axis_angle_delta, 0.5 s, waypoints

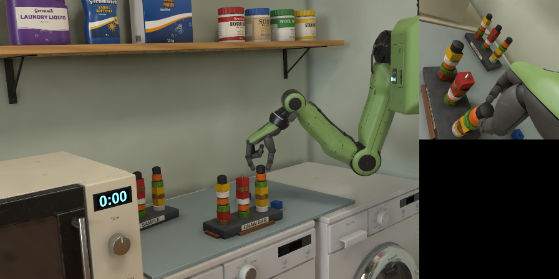R 472 -190 182, 0 0 -100, 99 -16 0, 18, tips 14 24 125, 16 68 126, 7 45 69, -10 42 62. Base. Camera 587 1205 508, 3 -99 -17, -100 -2 -5

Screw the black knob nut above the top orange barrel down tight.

position: 0.0 0.0 0.1; rotation: -0.74 0.25 -0.62 0.3; gripper: 0.0; thumb: -1.2 1.4 -0.1; index: 1.2 -1.3 -0.1; middle: 0.0 0.0 0.0; ring: 0.0 0.0 0.0
base: 0.0 0.0 0.0
